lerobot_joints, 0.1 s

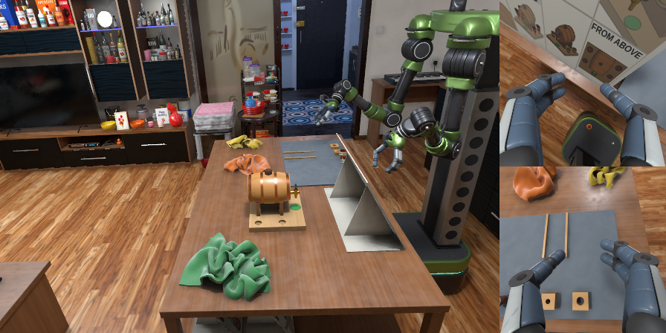R joints -3 8 122 42 -88 88, 606 -119 961, 68 6 -73, 7 -100 -2, 52, tips 0 -35 146, 12 34 147, -12 34 147. L joints 40 -7 140 44 -105 91, 415 395 931, 42 28 -86, 50 -87 -4, 51, tips 0 35 145, 12 -34 146, -12 -33 146. Torso joints 558. Base. Camera 879 1599 1552, 6 -89 -44, -100 -4 -6
{"right_j1.pos": -2.6, "right_j2.pos": 8.2, "right_j3.pos": 121.7, "right_j4.pos": 41.8, "right_j5.pos": -88.0, "right_j6.pos": 87.6, "right_grip.pos": 41, "right_thumb_x.pos": 0.0, "right_thumb_y.pos": -35.0, "right_thumb_z.pos": 145.7, "right_index_x.pos": 11.5, "right_index_y.pos": 33.7, "right_index_z.pos": 146.7, "right_middle_x.pos": -11.5, "right_middle_y.pos": 34.0, "right_middle_z.pos": 146.7, "left_j1.pos": 40.2, "left_j2.pos": -7.5, "left_j3.pos": 140.0, "left_j4.pos": 44.5, "left_j5.pos": -105.2, "left_j6.pos": 90.8, "left_grip.pos": 40, "left_thumb_x.pos": 0.0, "left_thumb_y.pos": 34.7, "left_thumb_z.pos": 145.0, "left_index_x.pos": 11.5, "left_index_y.pos": -33.5, "left_index_z.pos": 146.3, "left_middle_x.pos": -11.5, "left_middle_y.pos": -33.3, "left_middle_z.pos": 146.0, "t1.pos": 557.6, "forward.pos": 0.0, "left.pos": 0.0, "turn_left.pos": 0.0}

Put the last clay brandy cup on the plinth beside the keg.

{"right_j1.pos": -2.6, "right_j2.pos": 8.2, "right_j3.pos": 121.7, "right_j4.pos": 41.8, "right_j5.pos": -88.0, "right_j6.pos": 87.5, "right_grip.pos": 41, "right_thumb_x.pos": 0.0, "right_thumb_y.pos": -35.2, "right_thumb_z.pos": 145.7, "right_index_x.pos": 11.5, "right_index_y.pos": 34.1, "right_index_z.pos": 146.7, "right_middle_x.pos": -11.5, "right_middle_y.pos": 34.5, "right_middle_z.pos": 146.9, "left_j1.pos": 30.4, "left_j2.pos": -8.2, "left_j3.pos": 140.3, "left_j4.pos": 45.0, "left_j5.pos": -104.9, "left_j6.pos": 91.6, "left_grip.pos": 41, "left_thumb_x.pos": 0.0, "left_thumb_y.pos": 35.0, "left_thumb_z.pos": 145.0, "left_index_x.pos": 11.5, "left_index_y.pos": -33.7, "left_index_z.pos": 146.3, "left_middle_x.pos": -11.5, "left_middle_y.pos": -33.5, "left_middle_z.pos": 146.0, "t1.pos": 557.6, "forward.pos": -0.1, "left.pos": -0.2, "turn_left.pos": 0.0}
